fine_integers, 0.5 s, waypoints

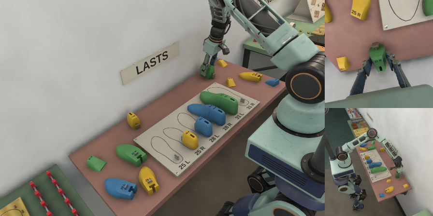R 576 -262 43, 22 1 -97, -5 100 0, 49. Base. Camera -107 616 724, 60 -48 -64, -68 -73 -10
57576,-26226,4296,-690,29159,86,4875,0,0,0

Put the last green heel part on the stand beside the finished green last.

56707,-25885,5428,-1007,29153,133,3433,-15,-23,0
